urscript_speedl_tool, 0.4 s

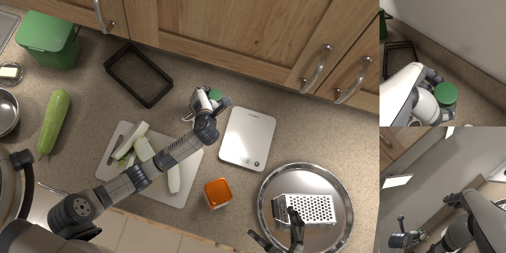R 247 964 105, -46 14 88, 87 -13 48, 96, tips 15 -12 123, 21 106 124, 4 106 125, -13 107 122, -28 104 102. L 126 1131 535, 52 72 46, 67 -1 -74, 40, tips 16 -16 124, 21 -68 125, 4 -74 125, -13 -68 122, -27 -67 109. Camera 1281, 4 93 35, 100 -4 0

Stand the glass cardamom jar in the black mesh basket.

speedl(in_tool([0.000, 0.000, 0.000, 0.00, 0.00, 0.00]), a=5) # right
rq_move(0) # right
set_thumb([0.000, 0.000, 0.000]) # right
set_index([0.000, 0.000, 0.000]) # right
set_middle([0.000, 0.000, 0.000]) # right
set_ring([0.000, 0.000, 0.000]) # right
set_little([0.000, 0.000, 0.000]) # right
speedl(in_tool([-0.056, -0.223, -0.047, 0.25, -0.01, -0.26]), a=5) # left
rq_move(186) # left
set_thumb([-0.003, -0.002, -0.002]) # left
set_index([0.000, 0.000, 0.000]) # left
set_middle([0.000, 0.000, 0.000]) # left
set_ring([0.000, 0.000, 0.000]) # left
set_little([0.000, 0.000, 0.000]) # left
